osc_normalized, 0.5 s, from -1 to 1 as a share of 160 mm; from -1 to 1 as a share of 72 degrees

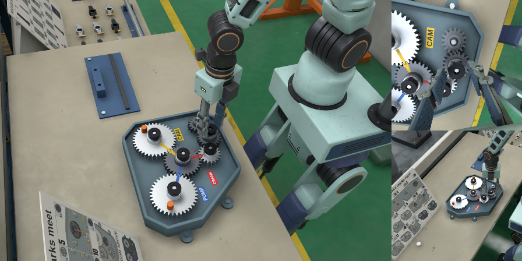R 298 -32 101, 0 -1 -100, -91 -42 0, 45. Base. Camera 605 551 828, -27 -60 -75, -94 34 7

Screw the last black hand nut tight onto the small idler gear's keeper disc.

[0.000, 0.000, 0.000, 0.000, 0.000, 0.000, 0.74, 0.000, 0.000, 0.000]
